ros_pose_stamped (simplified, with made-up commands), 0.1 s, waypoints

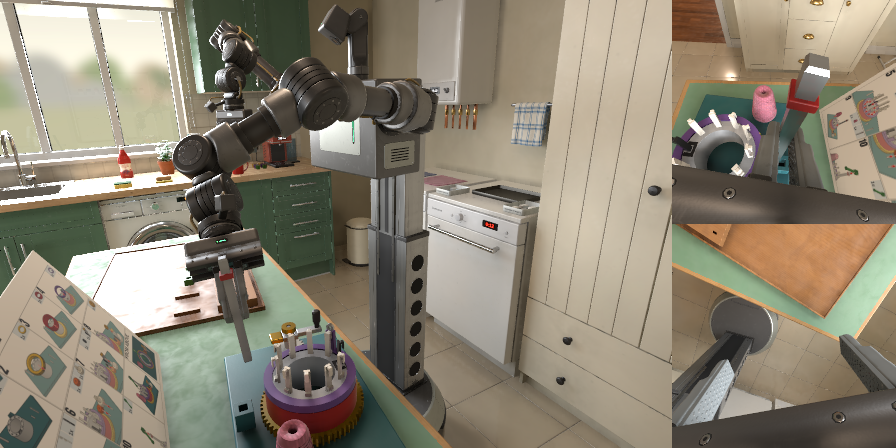R 372 -228 347, 0 0 -100, 50 -87 0, 110. L 678 505 203, 19 77 -60, 95 -31 -10, 11. Base. Camera 828 988 482, -53 -79 -31, -82 57 -4
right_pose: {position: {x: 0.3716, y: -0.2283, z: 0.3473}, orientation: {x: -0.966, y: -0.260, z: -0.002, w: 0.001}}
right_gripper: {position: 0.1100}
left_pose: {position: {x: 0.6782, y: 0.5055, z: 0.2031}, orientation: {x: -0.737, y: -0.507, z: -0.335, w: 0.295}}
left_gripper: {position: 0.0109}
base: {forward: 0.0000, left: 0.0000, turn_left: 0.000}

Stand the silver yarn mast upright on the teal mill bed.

right_pose: {position: {x: 0.3717, y: -0.2273, z: 0.3466}, orientation: {x: -0.967, y: -0.254, z: 0.001, w: 0.002}}
left_pose: {position: {x: 0.6926, y: 0.5085, z: 0.1564}, orientation: {x: -0.709, y: -0.533, z: -0.367, w: 0.279}}
left_gripper: {position: 0.0000}
